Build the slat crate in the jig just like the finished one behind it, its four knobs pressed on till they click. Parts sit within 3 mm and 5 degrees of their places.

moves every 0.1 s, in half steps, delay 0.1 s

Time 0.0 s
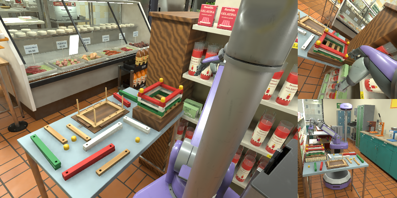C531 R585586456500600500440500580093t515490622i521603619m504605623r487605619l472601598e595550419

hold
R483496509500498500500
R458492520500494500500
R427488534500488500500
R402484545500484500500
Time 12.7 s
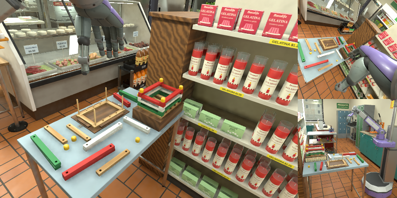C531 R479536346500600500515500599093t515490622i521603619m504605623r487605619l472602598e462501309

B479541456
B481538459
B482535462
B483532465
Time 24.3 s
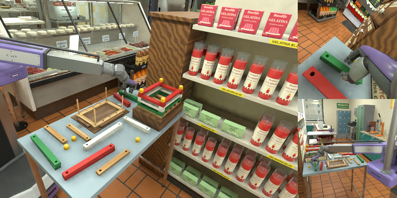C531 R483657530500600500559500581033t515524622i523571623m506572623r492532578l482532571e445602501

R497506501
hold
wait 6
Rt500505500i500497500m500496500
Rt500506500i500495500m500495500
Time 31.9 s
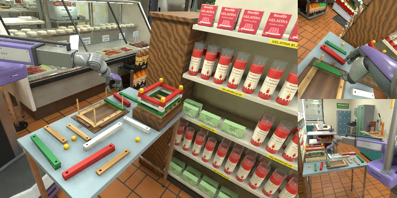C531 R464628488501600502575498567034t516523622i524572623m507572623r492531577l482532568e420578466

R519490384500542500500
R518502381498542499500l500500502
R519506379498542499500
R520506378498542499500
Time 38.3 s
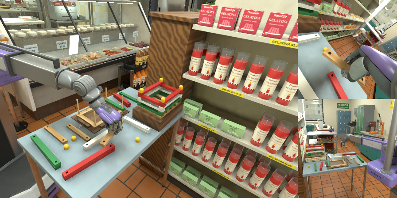C531 R478633403500600499597500476019t516531622i524565623m506564623r492528566l483530558e427582415

R468490607503458499500
R468496607503458499500
R468498604503458499500
R467500606502458501500
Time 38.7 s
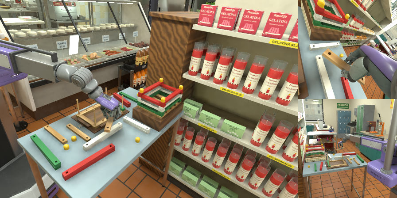C531 R472631423501600499600499503019t515531622i524565623m506564623r492528564l483531556e421580425

R467498606502458501500
R468498607502458501500
R467498606502458501500
R467500606502458501500
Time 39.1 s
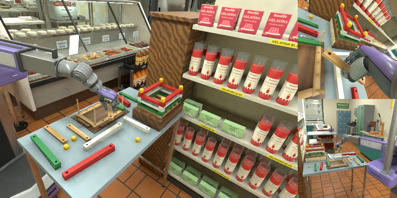C531 R467631443501600500595499531019t515531622i524565623m506564623r492528564l483531556e417580436

R467498606503460499500
R468500607502458501500
R468500607502458501500
R469510602502458501500
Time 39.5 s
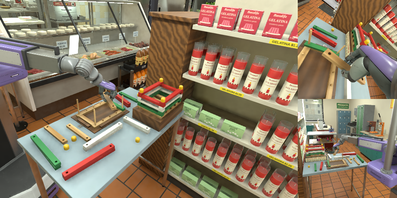C531 R461631463501600500583499555019t515531622i524565623m506564623r492528564l483531556e414580448

R468524599502458501500
R473546583502462501500
R481566556502468501500
R490576529502476501500
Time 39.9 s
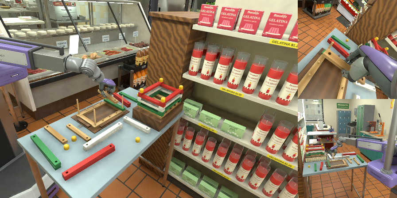C531 R456636481501600500566500575019t515531622i524565623m506564623r492528564l483531556e414583459

R494570510
R496554502
R498538499
R498522499
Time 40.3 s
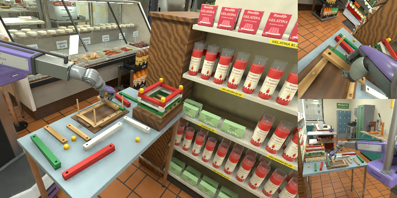C531 R455649483500600501560499580019t515531622i524565623m506564623r492528564l483531556e416595461

R498510499
hold
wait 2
R497500498501498498500
R497506498499496497500
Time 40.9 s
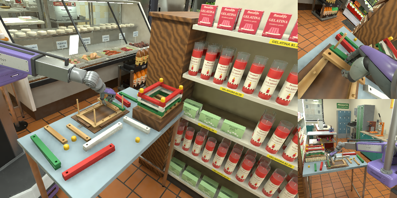C531 R455651483500600501560499580019t515531622i524565623m506564623r492528564l483531556e416597461

R498510499500494496500
R498510499499496497500
R498508499
R498508499
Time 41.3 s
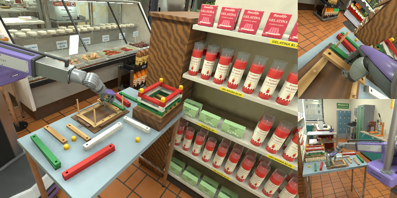C531 R455653483502600501558498582019t515531622i524565623m506564623r492528564l483531556e416599460

R498510499
R498510499
R497510498
R497508498
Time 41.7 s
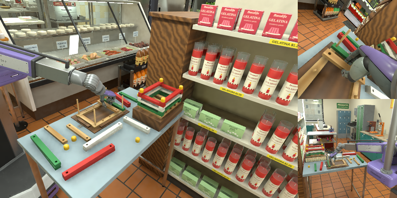C531 R455656483502600500558498582019t515531622i524565623m506564623r492528564l483531556e416601460

R497508498
R498506499
hold
hold
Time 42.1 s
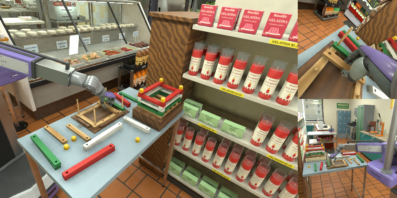C531 R455658483502600501558499582019t515531622i524565623m506564623r492528564l483531556e416603460

hold
Rt500510497i500495499m500494498r500501499
R498500499t500502500i500499500m500499500r500500499
Rt500499500i500501500m500501500r500499500
Rr500499500
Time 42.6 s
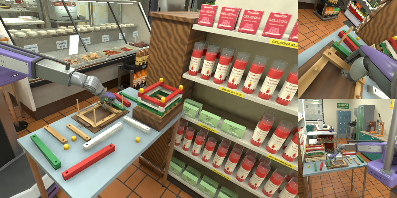C531 R455658483502600500558499582020t515530622i524565623m506565623r492528564l483531556e416603460

Ri500501500m500501500
Rt500499500i500501500m500501500
Rt500496500i500504500m500504500r500501500
R499492497t500494499i500506500m500506499r500501505l500500502
R498468499t500496499l500500509
R497438498t500498500i500502500m500502500r499502509l500499508
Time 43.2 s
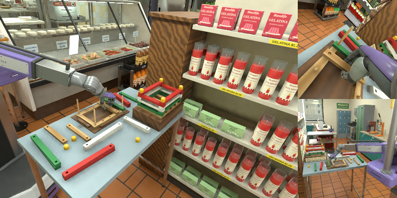C531 R455658483502600500558499582030t515525622i524570623m506570623r492528566l483531557e417603460

R494406494r500501505l499501509
R492390486i500499500r500501503
R484384472r500501502l500502505
R477390456r499501502l500501502
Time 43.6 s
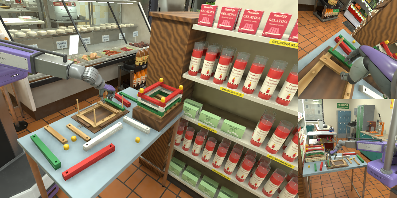C531 R455643482502600500558498582034t515523622i524572623m506572623r492529575l482531567e416590460

R465404433r499501502l500501502
R458422416
R449446401r500501501
R446468393499502502500l501500501
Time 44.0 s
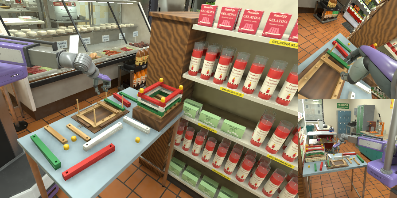C531 R449624472502600501558498582033t515523622i524571623m506572623r491531577l481532570e410575451

R442486388
R443500386
R444518389
R448536394
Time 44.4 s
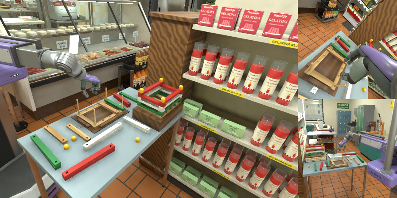C531 R439620452502600500559498581033t515523622i524571623m506572623r491532578l482532570e401571434

R453560406499500502500
R459580419
R470596441498500503500
R481602461
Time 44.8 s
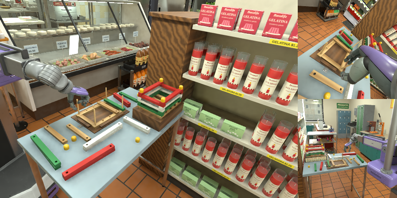C531 R430631434502600501558499581033t515523622i524571623m506572623r491532578l482532570e394580419

R489592480
R494572490
R497540498
hold
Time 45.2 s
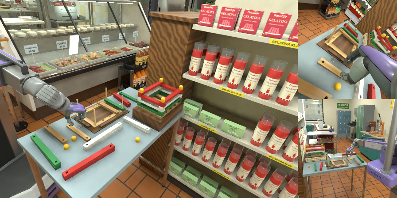C531 R428648428500600500559500581033t515523622i524571623m506572623r491532578l482532570e392594415

hold
hold
R498498499
hold
R498510499
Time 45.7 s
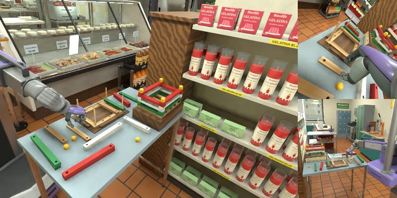C531 R428650428500600500558500581033t515523622i524571623m506572623r491532578l482532570e392596415

R498528499
R501544498502500501500
R501548498
R498544499
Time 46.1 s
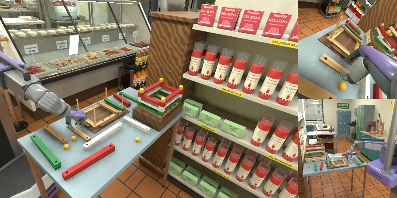C531 R428656428500600500559500581033t515523622i524571623m506572623r491532578l482532570e393600415

R498536499
R497526501
hold
hold
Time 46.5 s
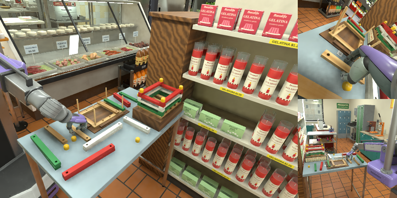C531 R428663428500600501558500581033t515523622i524571623m506572623r491532578l482532570e393606414

R498498499
hold
Rt500502500i500499500m500497500
Rt500505500i500496500m500494500
Rt500505500m500494500
Rt500505500i500496500m500494500
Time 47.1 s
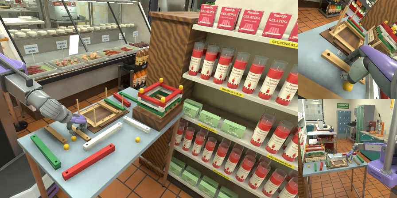C531 R428663428500600500558500581029t515525622i524570623m506569623r491532578l482532570e393607415

Rt500505500i500496500m500494500
Rt500499500i500496500m500499500
Rt500499500i500496500
Rt500503499i500499500m500497499
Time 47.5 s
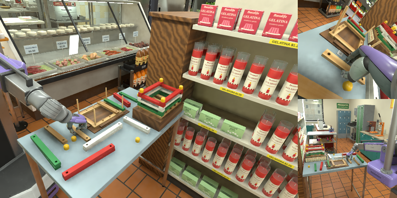C531 R428663428500600500558500581022t515528623i524565623m506564624r491532578l482532570e393607415

Rt501511497i499498499m500494498r500499498l501500499
Rt502517495i499495499m500491497r500499496l501499496
R498494499t502519494i499492498m499490496l502499496
R498470499m499489496r500499496l502499496
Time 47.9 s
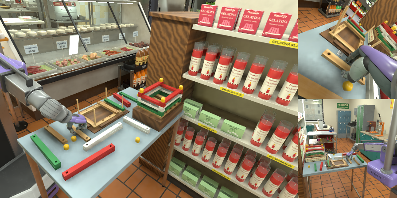C531 R428663428500600500558500581020t515529622i524564623m507564623r491531577l482532569e393607415

R498440499r500499496l502500496
R500408504r500499496l501499496
R502386508r500499496l501499496
R507378520r500499496l500499496
